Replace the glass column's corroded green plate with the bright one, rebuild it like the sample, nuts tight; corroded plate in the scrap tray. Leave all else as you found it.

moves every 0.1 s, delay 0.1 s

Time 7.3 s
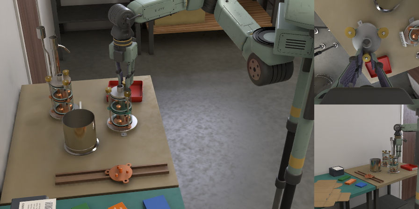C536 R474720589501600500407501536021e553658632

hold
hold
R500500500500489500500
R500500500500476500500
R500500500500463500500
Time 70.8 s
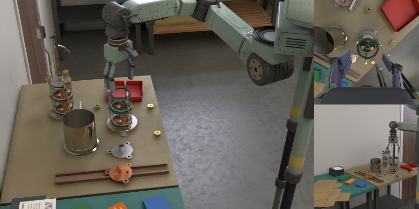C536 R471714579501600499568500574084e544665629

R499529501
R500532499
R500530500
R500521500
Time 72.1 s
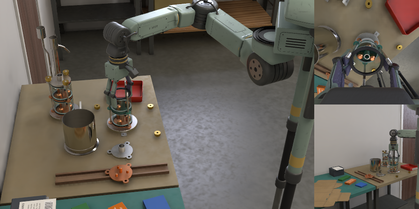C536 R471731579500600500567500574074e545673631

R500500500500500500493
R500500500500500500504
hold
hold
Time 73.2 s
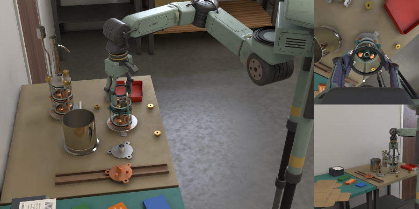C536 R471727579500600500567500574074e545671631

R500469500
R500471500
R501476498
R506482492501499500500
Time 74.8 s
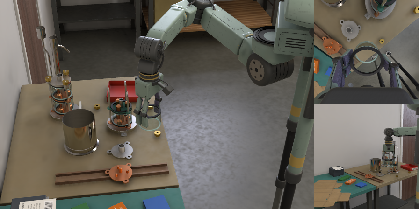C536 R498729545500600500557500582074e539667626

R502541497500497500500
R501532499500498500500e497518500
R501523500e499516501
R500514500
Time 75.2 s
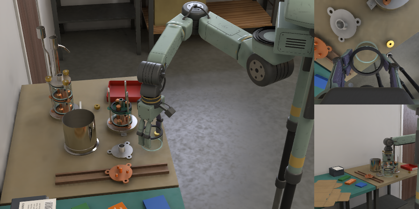C536 R499748544501600500553500584074e536677625

R500509500
hold
R500501500
hold
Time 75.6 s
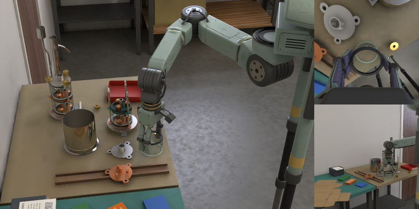C536 R499753544500600500553500585074e536680625

hold
R500501500500500500512
hold
hold
hold
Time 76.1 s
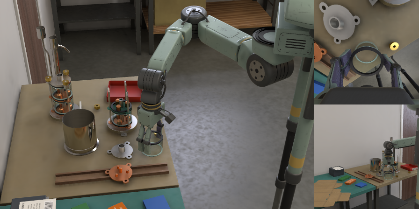C536 R499753544501600500553500585084e536680625

hold
hold
R500496500
R500490500
R500482500
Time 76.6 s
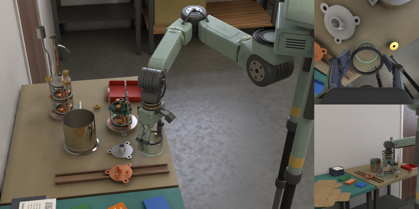C536 R499751544500600500553500585086e536679625

R500476501
R500474501500501500500
R499474501500503500500
R498469502500505500460
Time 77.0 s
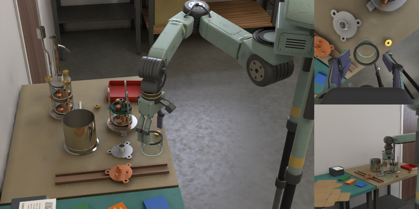C536 R499741544500600500554500584086e537674626

R496460504500508500460
R493452509500511500460
R488451516500512500460
R481458525500513499460
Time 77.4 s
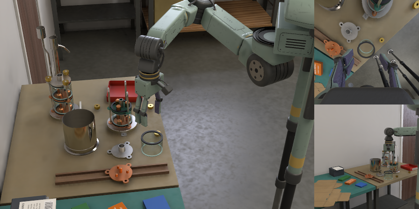C536 R496723547500600499565501576067e540666626

R475469533500513499461
R470481540500513500500
R467492544501512500500
R467499544501510500500
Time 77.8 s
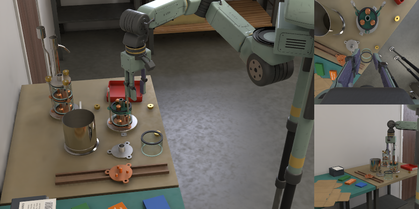C536 R485711562500600499578500562031e545660628

R467501545500510500500
R469503542500509500500
R475508533501508501500
R483513521501506501500
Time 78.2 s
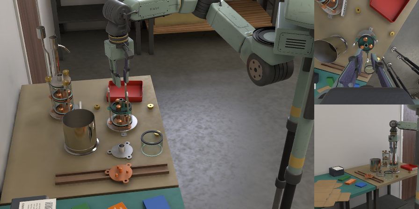C536 R470712581501600499587500549023e545663629

R491517511501504501500
R497524503
R500533500
R500536499
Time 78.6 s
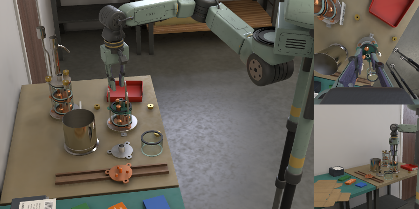C536 R467723584500600500589500546023e545667630

R501535500
R501528500
R500518500
R500509500
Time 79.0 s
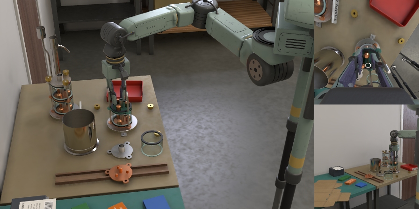C536 R467735584500600500589500546023e544673631

R500503499
hold
R500500500500500500488
R500500500
hold
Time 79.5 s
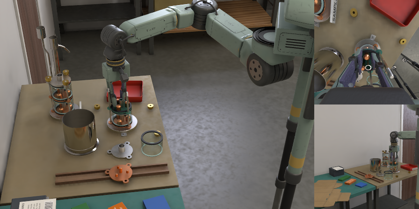C536 R467736584500600500589500546021e544674631

hold
hold
hold
R500500500500500500494
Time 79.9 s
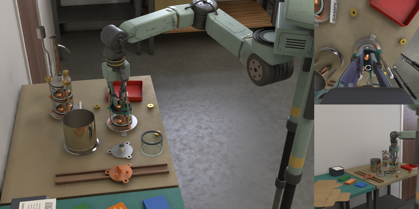C536 R467736584500600500589500546016e544674631

hold
hold
hold
R500494500
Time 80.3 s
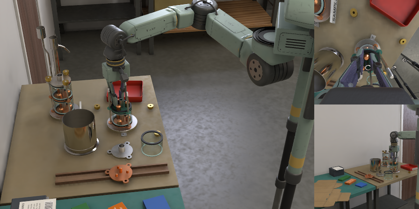C536 R467736584500600500589500546015e544674631

R500486500
R500477500
R500471500
R500469500
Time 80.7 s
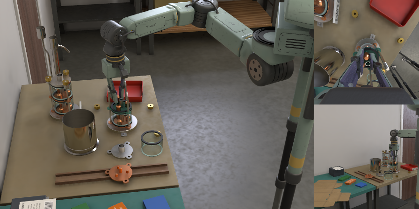C536 R467731583500600500589500546015e545671631

R500469500
R500471500
R500476499500499499500
R500482491500494500500
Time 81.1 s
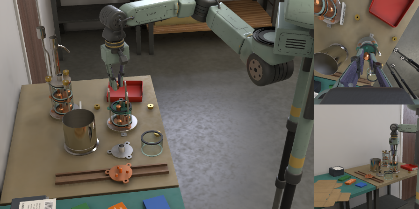C536 R467717583500600500589500546015e545665629

R500488480500488500500
R501494466500482500500
R501498454500478500500
R501500448500477500500
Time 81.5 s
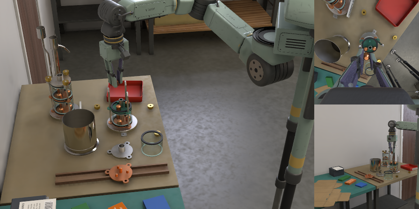C536 R468712575500600500580500560015e541662626

R502500445500476500500
R502501445499475500500
R502502445499475500500
R501504447500475500500
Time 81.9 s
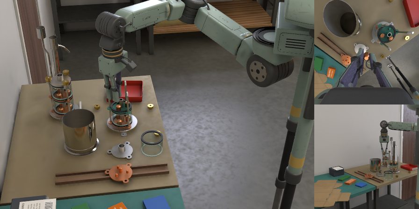C536 R469712549500600500549500587015e528663614

R502506445500473500500
R502511447499471500500
R502517449499470500500
R501525453499468501500
